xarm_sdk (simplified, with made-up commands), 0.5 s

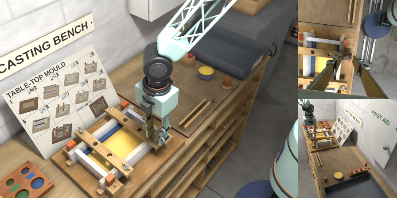R 509 446 147, 0 0 -100, -100 3 0, 48. Camera 85 977 996, 47 -54 -70, -76 -65 0
arm.set_servo_cartesian([509.3, 446.3, 147.2, 179.9, 0.0, -91.6])
arm.set_gripper_position(230)

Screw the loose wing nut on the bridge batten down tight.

arm.set_servo_cartesian([520.2, 435.2, 148.7, 180.3, 0.0, -90.5])
arm.set_gripper_position(231)
